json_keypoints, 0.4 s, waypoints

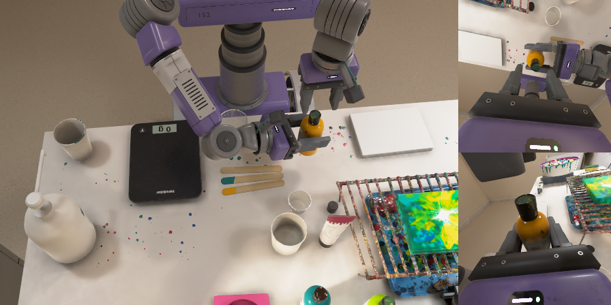R 537 108 132, -20 95 -23, 98 21 0, 52. L 540 94 237, 0 0 -100, 4 -100 0, 48. Camera 1056 -115 941, -51 3 -86, 8 100 -2
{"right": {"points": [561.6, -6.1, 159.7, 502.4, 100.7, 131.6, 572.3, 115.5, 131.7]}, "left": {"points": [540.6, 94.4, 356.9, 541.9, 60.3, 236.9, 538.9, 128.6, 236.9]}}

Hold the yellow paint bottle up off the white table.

{"right": {"points": [561.7, -6.6, 160.0, 507.5, 101.2, 132.0, 567.7, 113.9, 132.1]}, "left": {"points": [541.0, 93.8, 347.9, 542.1, 62.9, 227.9, 539.4, 125.2, 228.0]}}
